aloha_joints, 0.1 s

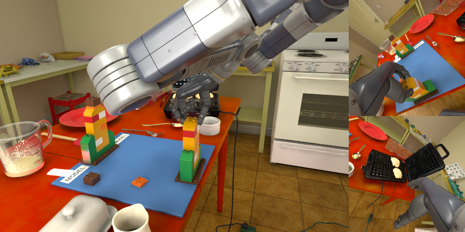R joints 15 53 61 97 -11 -112 -75, 397 -503 238, 1 0 -100, 100 -1 1, 96, tips 15 -12 123, 21 106 124, 4 106 125, -13 107 122, -28 104 102. L joints 23 57 -104 120 20 -113 112, 353 62 163, 1 0 -100, -93 -36 -1, 25, tips 15 -27 124, 24 -66 125, 6 -67 125, -10 -43 56, -22 -42 51. Torso joints 626. Base. Camera -2 584 414, 58 -73 -35, -79 -62 -2
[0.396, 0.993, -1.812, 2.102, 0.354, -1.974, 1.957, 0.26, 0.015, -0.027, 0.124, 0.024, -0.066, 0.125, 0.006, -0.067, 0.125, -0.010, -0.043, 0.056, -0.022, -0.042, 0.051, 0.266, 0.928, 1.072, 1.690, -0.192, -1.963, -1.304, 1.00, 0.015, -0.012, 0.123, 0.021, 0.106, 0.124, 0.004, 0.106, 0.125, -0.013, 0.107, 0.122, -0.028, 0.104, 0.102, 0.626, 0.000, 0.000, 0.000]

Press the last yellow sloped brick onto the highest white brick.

[0.425, 0.908, -1.812, 2.085, 0.266, -1.978, 1.885, 0.11, 0.020, -0.067, 0.105, 0.021, -0.045, 0.117, 0.005, -0.045, 0.116, -0.010, -0.043, 0.056, -0.021, -0.042, 0.051, 0.265, 0.929, 1.071, 1.689, -0.193, -1.962, -1.303, 1.00, 0.015, -0.012, 0.123, 0.021, 0.106, 0.124, 0.004, 0.106, 0.125, -0.013, 0.107, 0.122, -0.028, 0.104, 0.102, 0.626, 0.000, 0.000, 0.000]
